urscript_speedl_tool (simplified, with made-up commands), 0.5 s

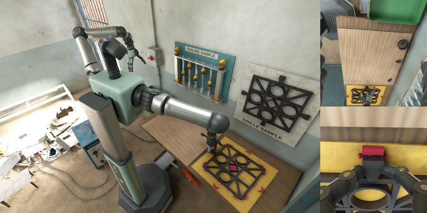R 286 1029 712, 13 98 -12, 70 0 72, 21, tips 0 -21 144, 23 78 144, 0 18 146, -23 84 143. L -246 570 1268, 17 98 -7, 74 -8 67, 126, tips 0 76 145, 23 -74 147, 0 -74 147, -23 -74 147. Base. Camera 1058, -6 63 78, 100 10 0

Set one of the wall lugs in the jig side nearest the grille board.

right: speedl(in_tool([0.002, 0.000, 0.012, 0.00, 0.00, 0.00]), a=5)
right: rq_move(244)
right: set_thumb([0.000, 0.000, 0.000])
right: set_index([0.000, 0.000, 0.000])
right: set_middle([0.000, 0.000, 0.000])
right: set_ring([0.000, 0.000, 0.000])
left: speedl(in_tool([0.000, 0.000, 0.000, 0.00, 0.00, 0.00]), a=5)
left: rq_move(0)
left: set_thumb([0.000, 0.000, 0.000])
left: set_index([0.000, 0.000, 0.000])
left: set_middle([0.000, 0.000, 0.000])
left: set_ring([0.000, 0.000, 0.000])
set_base([0.000, 0.000, 0.000])
